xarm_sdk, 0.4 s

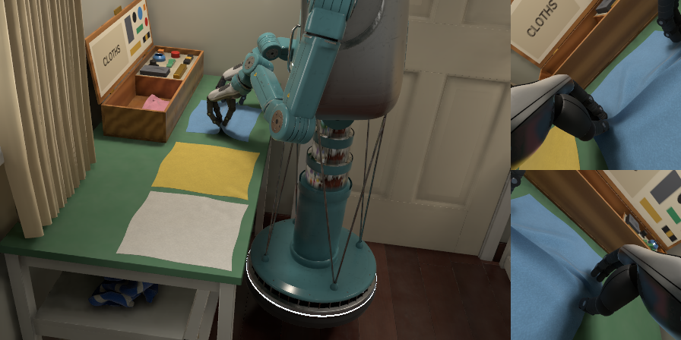R 345 -156 749, 2 0 -100, 100 -2 2, 45, tips 15 17 124, 21 77 125, 4 77 125. L 352 35 756, 2 0 -100, -100 3 -2, 0, tips 15 -30 124, 22 -43 123, 5 -44 124. Base. Camera 88 1511 1493, 8 -85 -52, -99 -14 7
right.set_servo_cartesian([345.0, -155.5, 748.7, 179.1, 0.2, 88.9])
right.set_gripper_position(394)
right.move_thumb(15.1, 17.0, 124.1)
right.move_index(21.0, 76.5, 125.2)
right.move_middle(4.2, 76.5, 125.3)
left.set_servo_cartesian([352.1, 35.2, 756.2, -178.8, 0.2, -91.9])
left.set_gripper_position(0)
left.move_thumb(15.4, -30.0, 123.6)
left.move_index(21.5, -43.4, 123.2)
left.move_middle(5.0, -43.7, 123.6)
base.move(0.0, 0.0, 0.0)

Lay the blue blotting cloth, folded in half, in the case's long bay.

right.set_servo_cartesian([347.3, -155.3, 740.5, 179.6, 0.0, 88.9])
right.move_thumb(14.9, 16.9, 124.8)
right.move_index(20.9, 76.6, 125.1)
right.move_middle(4.3, 76.6, 125.3)
left.set_servo_cartesian([352.1, 35.2, 756.2, -178.7, 0.3, -91.9])
left.move_thumb(16.3, -40.5, 120.8)
left.move_index(20.3, -38.6, 121.3)
left.move_middle(5.0, -42.1, 122.7)
base.move(-0.1, 0.2, 0.0)
